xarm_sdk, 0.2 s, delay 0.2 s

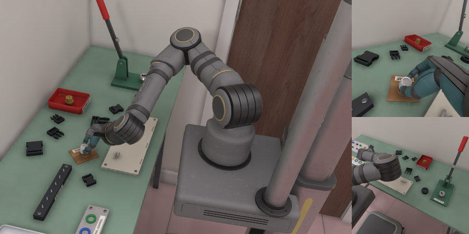R 456 -14 35, 50 17 -85, 31 -95 0, 8, tips 13 25 104, 14 53 105, 5 37 58. Base. Camera 198 792 827, 1 -79 -61, -99 -10 12
arm.set_servo_cartesian([456.2, -13.6, 35.4, -179.8, -31.8, 18.0])
arm.set_gripper_position(83)
arm.move_thumb(12.9, 24.6, 104.1)
arm.move_index(13.9, 53.5, 105.1)
arm.move_middle(5.3, 36.7, 58.4)
base.move(0.0, 0.0, 0.0)

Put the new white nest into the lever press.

arm.set_servo_cartesian([435.7, -81.8, 81.8, -179.8, -31.9, 11.1])
arm.set_gripper_position(0)
arm.move_thumb(14.8, 39.8, 99.4)
arm.move_index(15.8, 38.3, 100.0)
arm.move_middle(5.2, 36.7, 55.4)
base.move(0.1, 0.2, 0.0)
